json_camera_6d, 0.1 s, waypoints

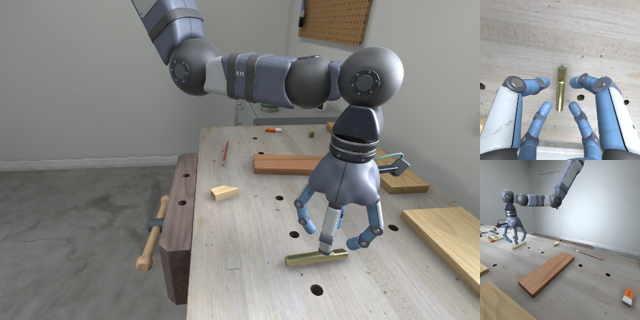R 153 123 429, -1 88 47, -51 40 -76, 50, tips 0 -33 147, 33 0 147, 0 33 146, -33 0 147. Base. Camera 366, 2 -88 -47
{"arm": {"position": [0.153, 0.123, 0.429], "rotation": [0.860, 0.249, -0.445, -0.510, 0.398, -0.762], "gripper": 0.050, "thumb": [0.000, -0.033, 0.147], "index": [0.033, 0.000, 0.147], "middle": [0.000, 0.033, 0.146], "ring": [-0.033, 0.000, 0.147]}, "base": [0.000, 0.000, 0.000]}

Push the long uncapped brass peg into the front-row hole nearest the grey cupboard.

{"arm": {"position": [0.158, 0.136, 0.436], "rotation": [0.860, 0.249, -0.445, -0.510, 0.398, -0.763], "gripper": 0.050, "thumb": [0.000, -0.033, 0.147], "index": [0.033, 0.000, 0.146], "middle": [0.000, 0.033, 0.146], "ring": [-0.033, 0.000, 0.147]}, "base": [0.000, 0.000, 0.000]}
